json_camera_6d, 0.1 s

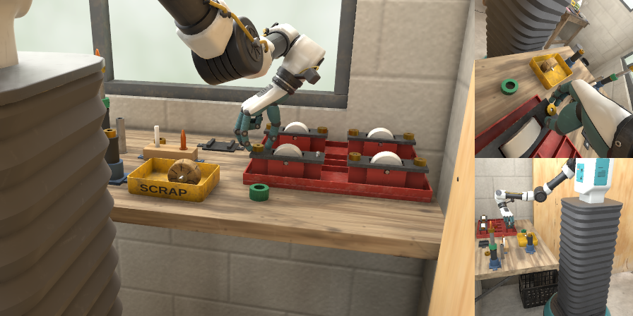R 48 -32 1055, -2 94 33, -98 5 -18, 30, tips 15 24 124, 24 69 125, 6 70 125, -10 40 66, -21 39 59. Base. Camera 406, 1 -94 -34
{"arm": {"position": [0.048, -0.032, 1.055], "rotation": [0.188, 0.331, -0.925, -0.982, 0.047, -0.183], "gripper": 0.030, "thumb": [0.015, 0.024, 0.124], "index": [0.024, 0.069, 0.125], "middle": [0.006, 0.070, 0.125], "ring": [-0.010, 0.040, 0.066], "little": [-0.021, 0.039, 0.059]}, "base": [0.000, 0.000, 0.000]}

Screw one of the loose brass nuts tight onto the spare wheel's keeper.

{"arm": {"position": [0.049, -0.032, 1.055], "rotation": [0.185, 0.327, -0.927, -0.983, 0.046, -0.179], "gripper": 0.029, "thumb": [0.015, 0.026, 0.124], "index": [0.024, 0.067, 0.125], "middle": [0.006, 0.068, 0.125], "ring": [-0.010, 0.041, 0.066], "little": [-0.021, 0.039, 0.060]}, "base": [0.000, 0.000, 0.000]}
